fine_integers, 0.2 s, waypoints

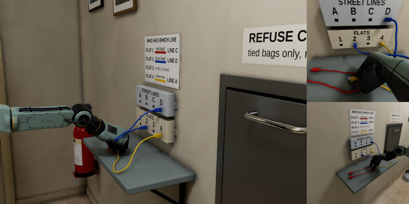R 542 233 19, 9 57 -82, 99 -15 0, 2, tips 20 40 149, 22 70 151, 8 52 83, -13 49 73. Camera 428 -977 434, 21 96 -18, 98 -22 0
54156,23318,1888,-20187,-17437,-6427,174,1962,4038,14855,2172,7019,15059,786,5225,8263,-1337,4885,7317

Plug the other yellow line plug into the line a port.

53879,23704,2230,-20186,-17437,-6424,0,2058,5067,14548,2341,5876,14710,784,5238,7981,-1337,4935,7108
